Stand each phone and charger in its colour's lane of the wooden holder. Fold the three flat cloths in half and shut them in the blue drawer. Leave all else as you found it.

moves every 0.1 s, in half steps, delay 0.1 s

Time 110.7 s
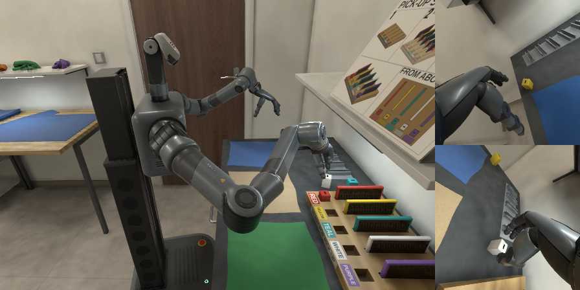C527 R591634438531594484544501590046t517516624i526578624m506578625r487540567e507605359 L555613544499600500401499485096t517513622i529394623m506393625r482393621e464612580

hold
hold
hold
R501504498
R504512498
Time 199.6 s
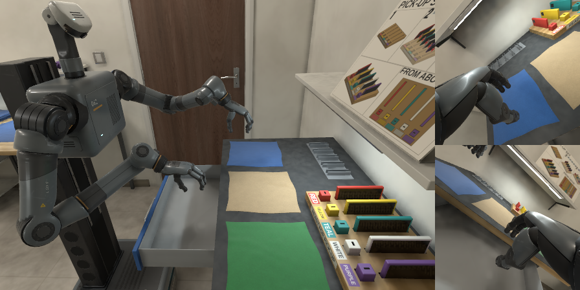C527 R472639430533595498594467495057t517510623i527583624m506583624r484584621e371627374 L517615493501600500400501504057t517490624i527417625m506417625r484416621e430598551

R583490465501500514500 L528530440
R581490464501500514500 L528528440
R583490465501500514500 L528528440
R583488465501500514500e586484499 L528530440
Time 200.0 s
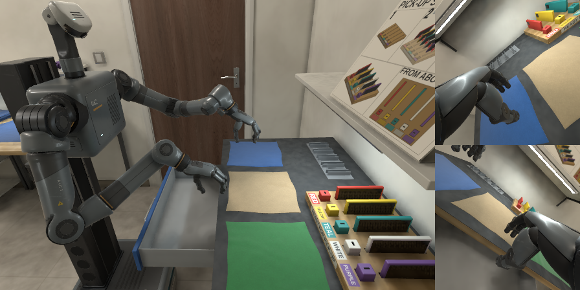C527 R489637423522598499598478496057t517510623i527583624m506583624r484584621e389627375 L523621480501600500400501504057t517490624i527417625m506417625r484416621e437599540

R583490465501500514500 L528530440
R580490465501502514500 L525528441
R576490468502502513500 L523526444
R568492470500500512500 L521528452
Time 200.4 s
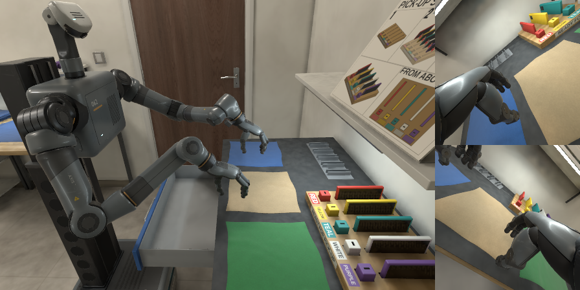C527 R507636416510599499599490495057t517510623i527583624m506583624r484584621e406622376 L529627467501600500400501504057t517490624i527417625m506417625r484416621e442599529

R562494473499500509500 L519530460
R556502479500500507500 L513536473
R549510482501500505500 L507538483
R538520490 L502536492
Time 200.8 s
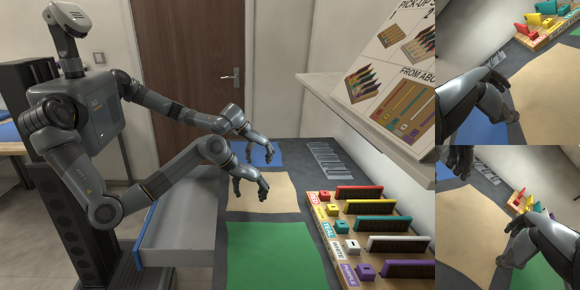C527 R520636410502600500600498495057t517510623i527583624m506583624r484584621e417617377 L532635460501600500400501505057t517490624i527417625m506417625r484416621e443600523

R528526495 L501532498
R522526499498500499500 L500528500
R517522498 L500524500
R510518499500500500500 L500516500
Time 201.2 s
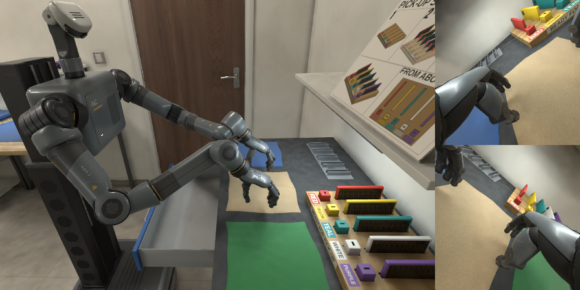C527 R526641409501600499600499495057t517510623i527583624m506583624r484584621e420615379 L533641459501600500400501505057t517490624i527417625m506417625r484416621e442601522

R507512500 L500512500
hold
hold
hold
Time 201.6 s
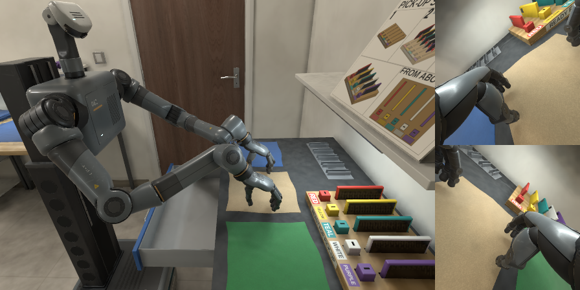C527 R527643409501600500600499495057t517510623i527583624m506583624r484584621e420615379 L533644459501600500400501505057t517490624i527417625m506417625r484416621e442602522

R500500500
L499500502
R503502499 L499502502
R504504500 L500506500
R506506501 L500506500
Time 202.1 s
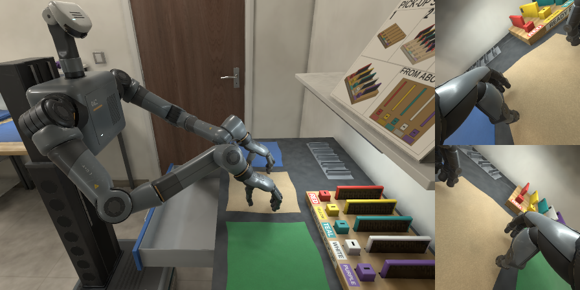C527 R528644409501600500600498495057t517510623i527583624m506583624r484584621e420615379 L533644459501600500400501505057t517490624i527417625m506417625r484416621e441602522

R506508501 L498506499499502497500
R506506501 L499506502
R504506500 L499506502
hold
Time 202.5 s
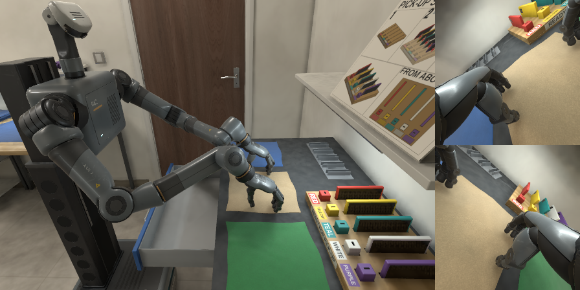C527 R529645409501600500600499495057t517510623i527583624m506583624r484584621e421615380 L533645459503600500400503505057t517490624i527417625m506417625r484416621e441603522

hold
R500500500501500498500
hold
hold
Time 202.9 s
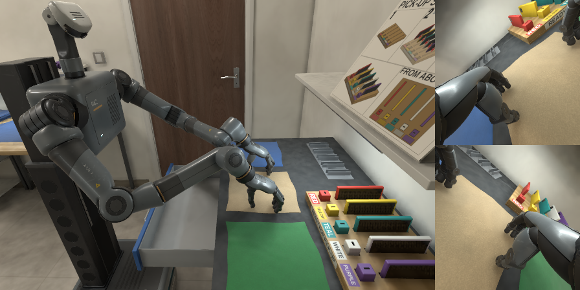C527 R529645409502600500600498495057t517510623i527583624m506583624r484584621e421615380 L533646459502600500400502505057t517490624i527417625m506417625r484416621e441603522

hold
R500502500 L500502500
R500504500 L500506500
R500506500 L500508500
R500506500 L500508500
R500508500 L500508500
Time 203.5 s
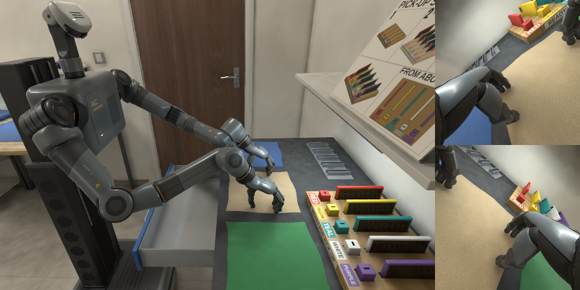C527 R529646409502600500600498495057t517510623i527583624m506583624r484584621e421615380 L533647459503600500400503505057t517490624i527417625m506417625r484416621e441603522

L500508500
R500508500 L500510500
R500510500
hold
hold
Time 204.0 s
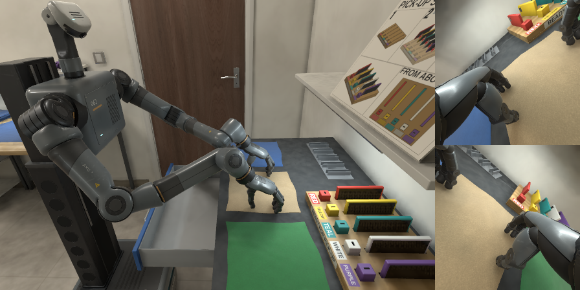C527 R529646409502600500600498495056t516510624i527583624m506583624r484584621e421615380 L533647459502600500400502506056t516490623i527417625m506417625r484416621e441603522

Rt500499501
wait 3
R501510498501502503500t501499500 L502510501501500503500
R501510498500500504500 L502512501501500505500
R500508500500500504500 L502510501501498505500
R500508500500500504500t501498500 L499510502500498504500t501501500m500499500
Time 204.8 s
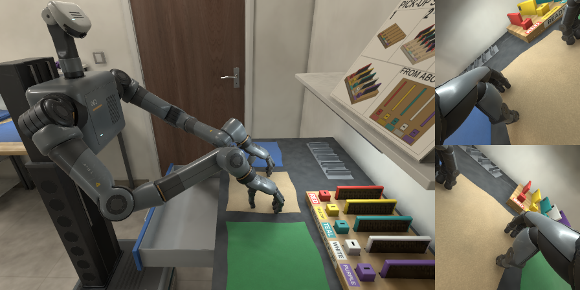C527 R529646409500600500600500495056t517511624i527583624m506583624r484584621e422615381 L533647459501600500400501506057t517490623i527417625m506417625r484416621e441603521

Lt501500500
R500508500m500500501 L499510502
R500510500 Lt499500500
hold
hold
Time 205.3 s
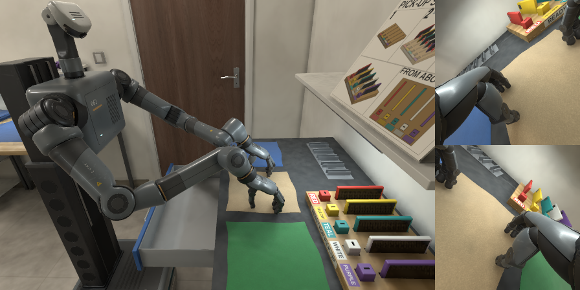C527 R529646409499600500600501495057t517510624i527583624m506583624r484584621e422614381 L533647459500600500400500505057t517490624i527417625m506416624r484416621e441602521

Rt500504500i499495501m500495501r500495500 Lt500495500i500505500m500505501r500505500
R498510499500500500500 L499510502500500500500
Ri500495500m500495500r500495500 Lt500495500r500505500
Rt500504500i500495500m500499500r500495500 L499512502500500500500t500495500i500505500m500501500r500505500
Rt500504500i499494500m500501500r500495500 Li500505500r500505500
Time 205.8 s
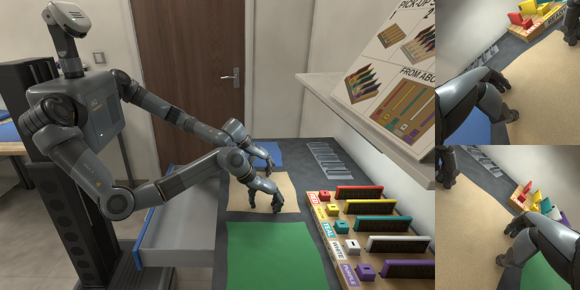C527 R529646409500600500600500496051t517512624i526578625m506581625r485579621e422614381 L533647459501600500400501505052t517488624i526421625m506418625r485421621e441603521

Rt500504500r500495500 Li500505500m500499500r500505500
Rt500504500i499494500r500495500 Lt500495500i499505500r500505500
Rt500505500i499493500r500495500 L502510501i499505500r500505500
Rr500495500 Li499506500r500505500
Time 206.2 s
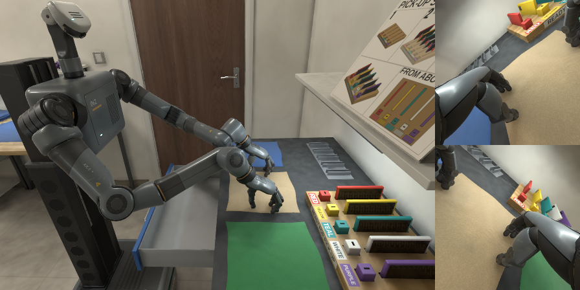C527 R529646409500600500600500496047t517513624i526572625m506582625r485573621e422614381 L532647459501600500400501505048t516487624i526427625m506417625r485427621e441603521

Rt500505500i499493500r500496500 Lt500495500i499506500r500505500
Rt500506500i499492499r500496500 Li499506500r500505500
Ri499491499r500496500 Lt500494500i499506500r500505500
Rt500506500i500497499r500496500 Li499506500r500505500
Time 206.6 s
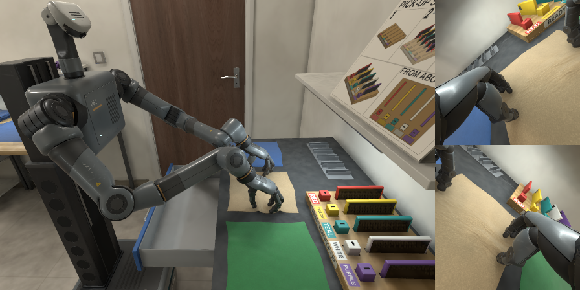C527 R529646409500600500600500495041t517517624i525567625m506582625r486568621e422614381 L532647459501600500400501505044t516486624i525434625m506417625r486433621e441603521

Rt500507500r500496500 Lt501494500i499506500r500505500
Rr500496500 Lt501493500i499507500r500505500
R503510499t500508498i500496499m500498499r500502500 L503512502t501493500i499508499r500505500
Rt501521495i499488497m500494499 Lt500493500r500505500
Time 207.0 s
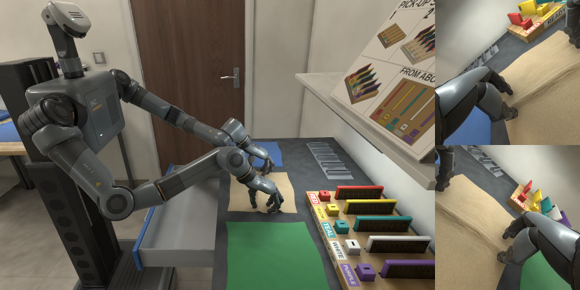C527 R529646409499600500600501495039t517518624i525565625m506582625r486563621e422614381 L533647459501600500400501505037t517482624i525439626m506417625r486439621e441603521

Rt503532490i498481494m500490498 L501512503t500493500i500503499r500505500
Rt503531489i499483494m500489499r500501500 Lt501486497i499508497m500504499r500495500
Ri499488496m500490499r500498500 Lt503473492i499514494m500509498r500495500
R500508500t502517493i499488496m500492499r500496500 L502510504t504464487i498519492m500512498
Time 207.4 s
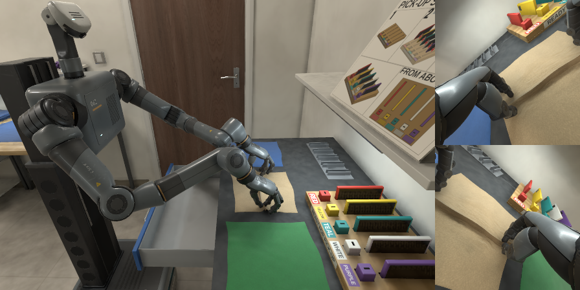C527 R529647409500600500600500496007t517540619i524553622m506574623r486566621e422614381 L532647459501600500400501505027t516476624i524447624m506419624r486441621e441603521

R501510498t503517493i499486495m500494499r500495500 Lm500510498r500499500
Rt503519492i499485494m500495499r500495500 Lt503477491i499515494m500508499r500502500
Rt503520492i499484494m500495500r500495500 L501508503t503477491i499517493m500506499r500503500
Rt503520491i499483493 Li498519493m500505500r500504500
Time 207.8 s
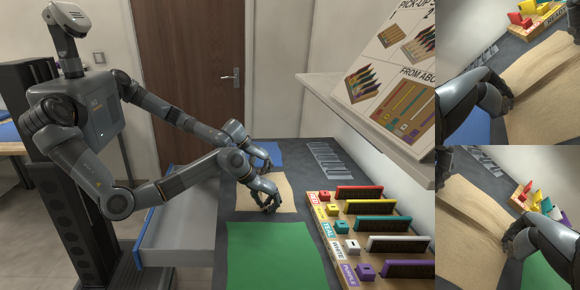C527 R529647409500600500600500496002t517541620i524553623m506567622r486561621e422614381 L532647459501600500400501505007t517464621i524450623m506430622r486439621e441603521

Rt504521491i498482493m500496500r500497500 L501510503t504475489i498520491m500504499r500505500
Rt504522490i498481492m500496499r500497500 L501512503t504474489i498521490m500504500r500505500
Rt504523490i498480492m500496499r500497500 L501512503t505473488m500504500r500505500
R499512497t504524489i498479492m500496499r500497500
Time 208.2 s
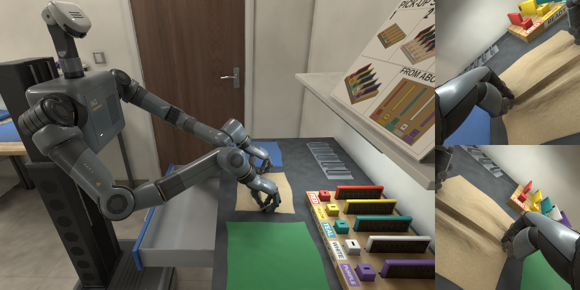C527 R529646410500600500600500496001t517541620i524553624m506564623r487557621e422614381 L533647459501600499400501505004t515463621i524451624m506434622r487444621e441603521

Ri498479491m500496499r500497500 Lt505472488m500503500
Rt505525488i498478490m500495498r500497500 Lm500503499r500502500
Ri498478489
Rr500498500 Lt505472487m500503499
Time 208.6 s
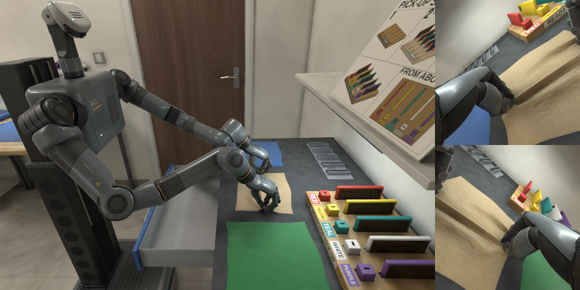C527 R529646410500600500600500496000t515542621i524552625m506562622r487553621e422614381 L532647459502600499400502505002t515462622i524450625m506437622r487448621e441603521

Ri498477489m500496499 Lr500501499
Rt506525488
Rm500496499
hold
R500510496m500496499r500499500 L502510504
R499504497t506526487i498476489 L501504503
R499496497 L501494503
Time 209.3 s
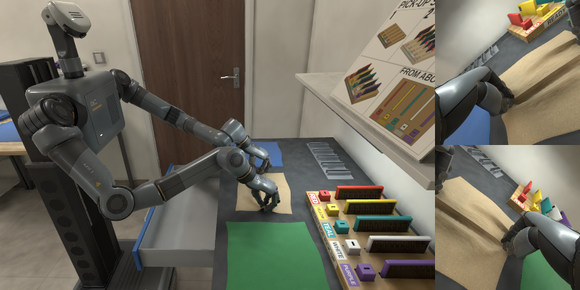C527 R529646410500600500600500496000t515543621i524552625m506560622r487551621e422614381 L532647459501600499400501505001t515462622i524450625m506438622r487449621e441603521

R499486497 L500484504501500503500
R498474496500502500500m500496499r500499500 L498472503r500501500
R495464497 L495464504502500501500t506472487
R494462499 L495462504
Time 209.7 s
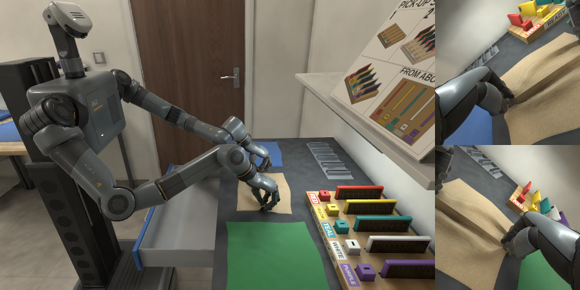C527 R529642410499600500600501495000t514543621i524551625m506560623r487551621e422614380 L532643458500600500400500505001t515461622i524450625m506439622r487449621e442602522

R494462499m500495498 L494464503
R490464497t507526487 L492464502501498503500m500502500
R489464496 L489462503
R488464497 L489462503
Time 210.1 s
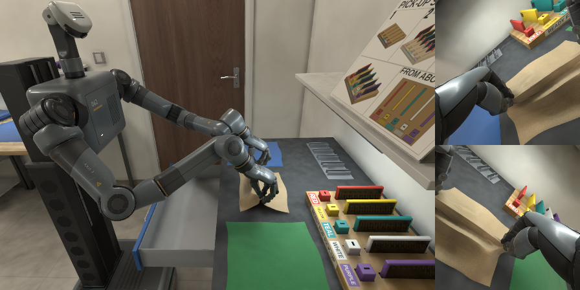C527 R527634410499600500600501495000t514544621i524551625m506559623r487550621e423613380 L530635459499600500400499504000t515461622i524449625m506439622r487449621e442601523

R488464497 L487466502m500502499
R485464498 L486466504
R485466498 L486466504
R485466498 L485466503
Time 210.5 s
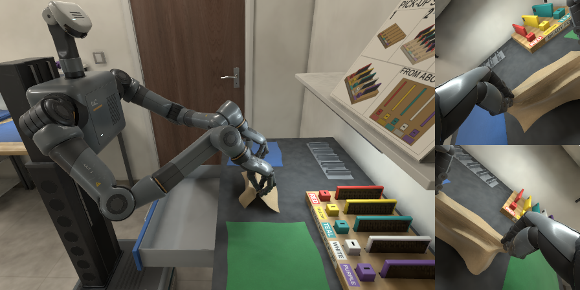C527 R524628410499600500600501495000t514544621i524551625m506560623r487550621e423613379 L528629459499600500400499504000t515461622i524449625m506439622r487449621e443600524

R483464497 L483466502
R483464497 L485466503e506490510
R485468498 L485466503
R487470499 L487468502
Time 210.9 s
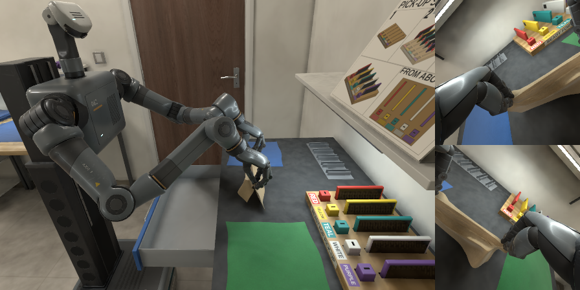C527 R521620410499600500600501495000t514544621i524551625m506560623r487550621e424612378 L524621459499600500400499504000t515461622i524449625m506439622r487449621e443598526

R488474497 L489474503
R490478497 L490480501
R494484499 L493486500
R497490498 L496492502
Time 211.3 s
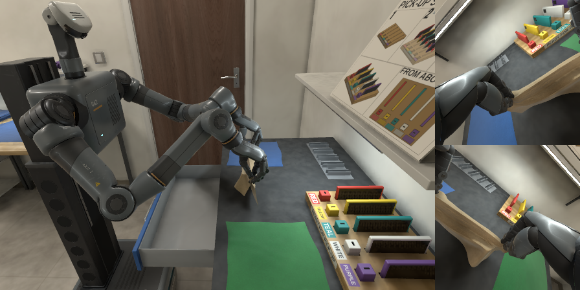C527 R518615410499600500600501495000t514544621i524551625m506560623r487550621e424612378 L522616459499600500400499504000t515461622i524449625m506439622r487450621e444598526

hold
R499498497
hold
L500500500
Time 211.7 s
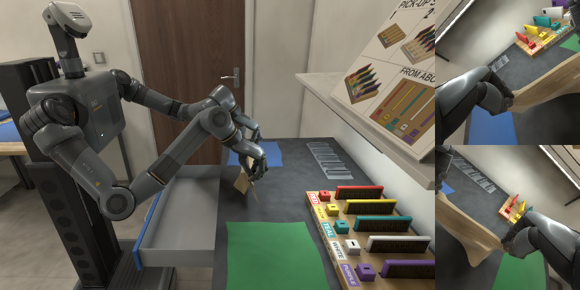C527 R518614410499600500600501495000t514544621i524551625m506560623r487550621e424612378 L522615459499600500400499504000t515461622i524449625m506439622r487450621e444597526

hold
hold
hold
hold
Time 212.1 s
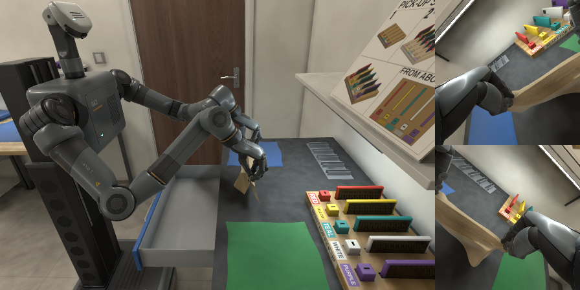C527 R518614410499600500600501495000t514544621i524551625m506560623r487550621e424612378 L522615459499600500400499504000t515461622i524449625m506439622r487449621e444597526

hold
hold
hold
hold
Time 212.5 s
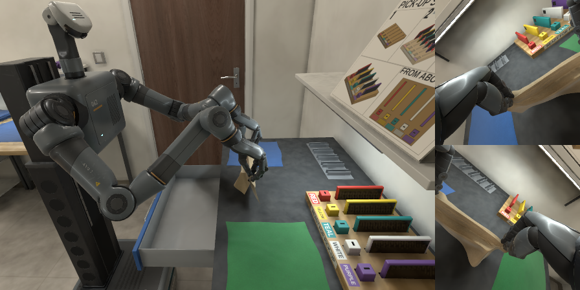C527 R518614410499600500600501495000t514544621i524551625m506560623r487550621e424612378 L522615459499600500400499504000t515461622i524449625m506439622r487449621e444597526

hold
hold
hold
hold
hold
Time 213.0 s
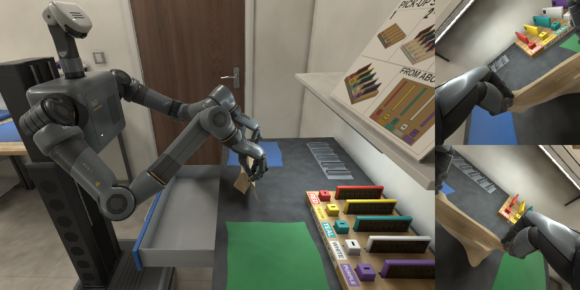C527 R518614410499600500600501495000t514544621i524551625m506560623r487550621e424612378 L522615459499600500400499504000t515461622i524449625m506439622r487450621e444597526

hold
hold
hold
R498504499 L499506502500502500500
R497510498 L496512502
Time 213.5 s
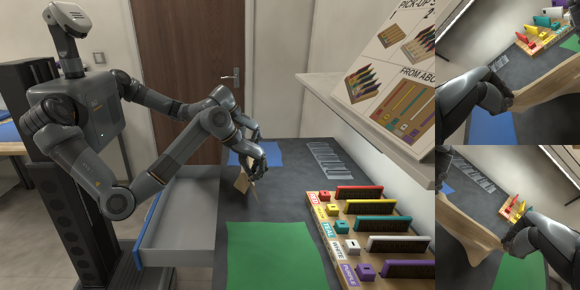C527 R518614410499600500600501495000t514544621i524551625m506560623r487550621e424612378 L522615459499600500400499505000t515461622i524449625m506439622r487449621e444598526

R495518497 L492518502
R494522499 L489522503
R491528499498500499500 L487526502501500498500
R487530499 L485530503
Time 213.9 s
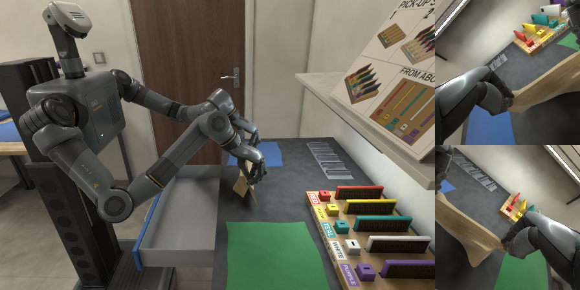C527 R517619410499600500600501495000t514544621i524551625m506560623r487550621e421614378 L520619459499600500400499505000t515461622i524449625m506439622r487449621e442600527

R483530497 L482530503
R480528498 L479528504
R478528499 L477528503
R475526499 L475528504500500500500
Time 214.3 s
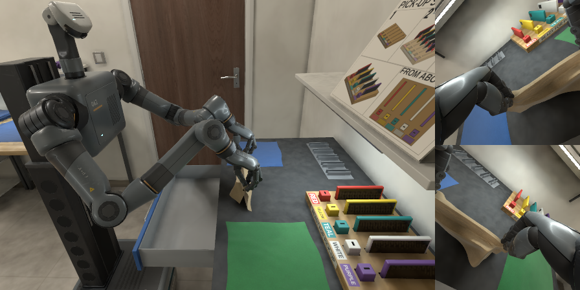C527 R513625410500600500600500495000t514544621i524551625m506560623r487550621e416617377 L515626459500600500400500505000t515461622i524449625m506439622r487450621e438604529

R475524499 L475524504
R475524499 L475524504
R476522498 L476524502
R474524497 L475526504
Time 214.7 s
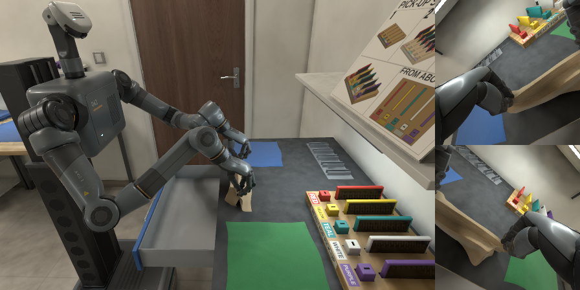C527 R508630411500600500600500495000t514544621i524551625m506560623r487550621e410620376 L510630460500600500400500505000t515461622i524449625m506439622r487450621e434607531

R473524498e470508487 L473524503
R473522498 L475524504
R473522498 L475524504
R473524498 L473526503
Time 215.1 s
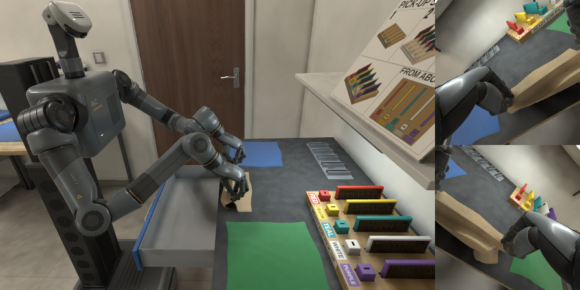C527 R502635411500600500600500495000t514544621i524551625m506560623r487550621e404622374 L504635460500600500400500505000t515461622i524449625m506439622r487450621e430610533

R473522498 L473524503e484508516
R473520498 L472522505
R470520499 L472522505
R470518499 L472520505
